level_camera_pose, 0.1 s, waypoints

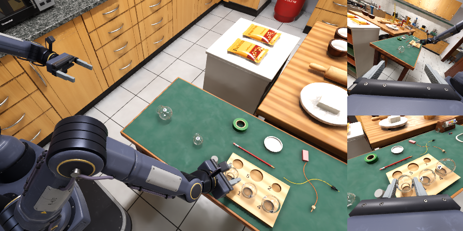R 184 711 267, 73 57 37, 45 0 -89, 44. L -402 612 673, 91 23 -36, -29 -28 -91, 110. Base. Camera 774, -2 81 59, 100 2 0
R546678317573557537545500411044 L399653418591523464471472409110 B500500500

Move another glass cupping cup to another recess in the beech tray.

R545679316573557537545500411037 B500499501
